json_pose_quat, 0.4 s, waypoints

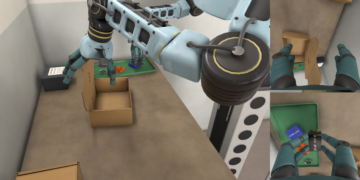R 299 -300 85, 4 0 -100, -15 99 0, 30, tips 19 -23 130, 19 23 131, -19 24 131, -19 -23 130. L 481 150 250, 30 -17 -94, 93 26 25, 112, tips 19 66 131, 19 -66 131, -19 -66 131, -19 66 131. Base. Camera 393 693 554, -7 -83 -55, -100 8 -1
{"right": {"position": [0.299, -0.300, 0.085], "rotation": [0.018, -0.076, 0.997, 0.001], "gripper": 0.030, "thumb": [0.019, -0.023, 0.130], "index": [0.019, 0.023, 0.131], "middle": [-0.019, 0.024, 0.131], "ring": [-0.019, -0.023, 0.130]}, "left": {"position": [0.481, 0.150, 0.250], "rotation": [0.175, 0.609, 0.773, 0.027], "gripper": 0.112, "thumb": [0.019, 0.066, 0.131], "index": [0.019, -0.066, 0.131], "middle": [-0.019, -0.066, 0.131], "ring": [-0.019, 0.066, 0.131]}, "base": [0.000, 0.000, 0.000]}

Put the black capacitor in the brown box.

{"right": {"position": [0.401, -0.214, 0.123], "rotation": [0.067, -0.041, 0.997, -0.001], "gripper": 0.016, "thumb": [0.019, -0.012, 0.127], "index": [0.019, 0.004, 0.124], "middle": [-0.019, 0.005, 0.124], "ring": [-0.019, -0.005, 0.124]}, "left": {"position": [0.482, 0.151, 0.250], "rotation": [0.175, 0.609, 0.773, 0.026]}}
